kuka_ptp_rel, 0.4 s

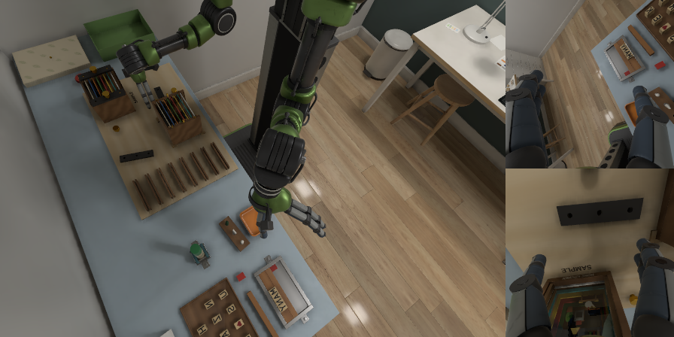R joints -4 -4 95 -39 -96 -83, 427 -267 56, 0 1 -100, 9 100 1, 126, tips 0 -76 145, 12 74 147, -12 74 146. L joints 38 0 133 0 -110 91, 336 535 319, -18 68 -71, 67 -45 -59, 126, tips 0 75 145, 12 -74 147, -12 -74 147. Torso joints 751. Base. Camera 521 545 917, -30 -30 -91, -83 55 9

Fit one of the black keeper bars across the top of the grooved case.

R: PTP_REL {A1 -1.79, A2 -2.37, A3 2.04, A4 0.13, A5 -0.78, A6 1.39}
L: PTP_REL {A1 -0.12, A2 0.08, A3 -0.14, A4 -0.08, A5 0.02, A6 0.07}
